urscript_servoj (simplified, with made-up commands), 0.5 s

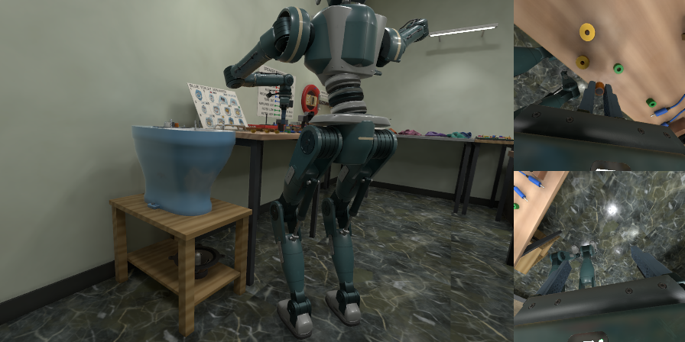R joints -23 122 24 126 113 -72 45, 348 -297 1025, 0 0 -100, 0 -100 0, 110. L joints 64 27 -80 109 68 -96 144, 385 60 861, 1 0 -100, 90 -43 0, 16. Torso joints 392. Base. Camera -878 643 846, 93 -33 -18, -33 -94 5
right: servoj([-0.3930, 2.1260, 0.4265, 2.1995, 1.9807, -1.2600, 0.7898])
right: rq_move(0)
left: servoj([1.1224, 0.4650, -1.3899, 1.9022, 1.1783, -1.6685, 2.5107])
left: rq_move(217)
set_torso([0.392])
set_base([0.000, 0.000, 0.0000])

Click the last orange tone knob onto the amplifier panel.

left: servoj([1.1718, 0.7726, -1.2428, 2.0405, 1.3396, -1.7347, 2.4038])
left: rq_move(254)
